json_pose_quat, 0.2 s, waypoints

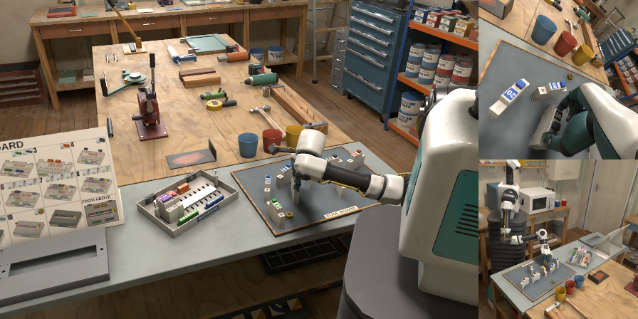R 357 -438 74, 0 0 -100, 36 -93 0, 24, tips 15 19 124, 15 73 125, 7 43 70, -10 40 63, -21 39 57. Base. Camera 136 598 812, 32 -79 -53, -93 -37 -1
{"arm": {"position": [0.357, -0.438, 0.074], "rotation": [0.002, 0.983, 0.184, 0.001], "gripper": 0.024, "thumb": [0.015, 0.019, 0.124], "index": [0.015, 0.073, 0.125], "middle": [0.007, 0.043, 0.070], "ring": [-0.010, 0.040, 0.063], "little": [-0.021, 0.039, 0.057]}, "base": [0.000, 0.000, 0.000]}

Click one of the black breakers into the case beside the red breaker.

{"arm": {"position": [0.357, -0.438, 0.103], "gripper": 0.009, "thumb": [0.016, 0.038, 0.120], "index": [0.017, 0.055, 0.121], "middle": [0.007, 0.043, 0.068], "ring": [-0.010, 0.040, 0.061], "little": [-0.020, 0.040, 0.054]}}
